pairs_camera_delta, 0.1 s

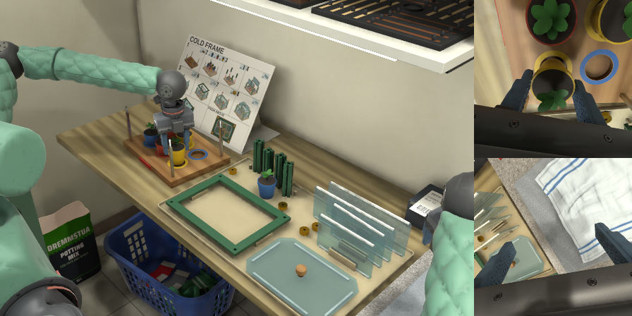R 381 191 932, 15 61 78, 39 68 -62, 110. L -185 -31 1583, 0 84 55, 92 -22 33, 54. Base. Camera 920, 0 -84 -55

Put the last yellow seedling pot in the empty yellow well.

R: position x=+0 y=+0 z=+0 | L: position x=+0 y=+8 z=+5 grip=-3 | base forward=+0 left=+0 turn_left=+0.0
